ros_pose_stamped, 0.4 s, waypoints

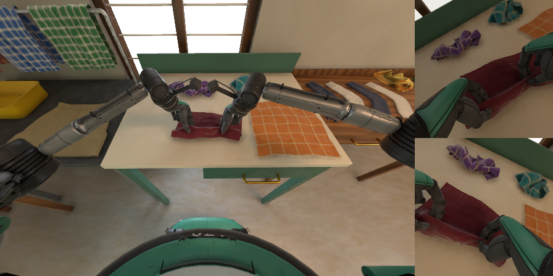R 467 -62 878, -33 25 -91, 93 -9 -37, 0, tips 16 43 121, 23 56 124, 6 56 123, -10 43 57, -22 41 52. L 471 72 887, -35 -22 -91, -94 6 35, 15, tips 16 -32 123, 23 -62 125, 6 -62 124, -10 -43 56, -22 -42 51. Base. Head 0 48. Camera 124 0 1303, 58 0 -81, 0 -100 0
right_pose: {position: {x: 0.4666, y: -0.0621, z: 0.8776}, orientation: {x: -0.738, y: -0.640, z: 0.043, w: 0.210}}
right_gripper: {position: 0.0000}
right_thumb: {thumb_x: 0.0156, thumb_y: 0.0430, thumb_z: 0.1212}
right_index: {index_x: 0.0226, index_y: 0.0560, index_z: 0.1236}
right_middle: {middle_x: 0.0060, middle_y: 0.0564, middle_z: 0.1229}
right_ring: {ring_x: -0.0097, ring_y: 0.0429, ring_z: 0.0568}
right_little: {little_x: -0.0215, little_y: 0.0414, little_z: 0.0516}
left_pose: {position: {x: 0.4714, y: 0.0724, z: 0.8874}, orientation: {x: 0.683, y: -0.699, z: -0.047, w: 0.207}}
left_gripper: {position: 0.0151}
left_thumb: {thumb_x: 0.0157, thumb_y: -0.0319, thumb_z: 0.1229}
left_index: {index_x: 0.0232, index_y: -0.0617, index_z: 0.1246}
left_middle: {middle_x: 0.0058, middle_y: -0.0623, middle_z: 0.1240}
left_ring: {ring_x: -0.0103, ring_y: -0.0426, ring_z: 0.0564}
left_little: {little_x: -0.0220, little_y: -0.0418, little_z: 0.0513}
base: {forward: 0.0000, left: 0.0000, turn_left: 0.000}
head: {pan: 0.001, tilt: 0.839}

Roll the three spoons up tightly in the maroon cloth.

right_pose: {position: {x: 0.4675, y: -0.0623, z: 0.8815}, orientation: {x: -0.722, y: -0.610, z: 0.130, w: 0.300}}
right_thumb: {thumb_x: 0.0158, thumb_y: 0.0449, thumb_z: 0.1205}
right_index: {index_x: 0.0229, index_y: 0.0557, index_z: 0.1238}
right_middle: {middle_x: 0.0060, middle_y: 0.0553, middle_z: 0.1232}
right_ring: {ring_x: -0.0107, ring_y: 0.0430, ring_z: 0.0557}
right_little: {little_x: -0.0217, little_y: 0.0416, little_z: 0.0518}
left_pose: {position: {x: 0.4738, y: 0.0721, z: 0.8902}, orientation: {x: 0.673, y: -0.666, z: -0.140, w: 0.291}}
left_gripper: {position: 0.0159}
left_thumb: {thumb_x: 0.0152, thumb_y: -0.0298, thumb_z: 0.1240}
left_index: {index_x: 0.0233, index_y: -0.0607, index_z: 0.1244}
left_middle: {middle_x: 0.0058, middle_y: -0.0614, middle_z: 0.1250}
left_ring: {ring_x: -0.0103, ring_y: -0.0416, ring_z: 0.0601}
left_little: {little_x: -0.0210, little_y: -0.0408, little_z: 0.0538}
base: {forward: -0.0002, left: 0.0000, turn_left: 0.000}
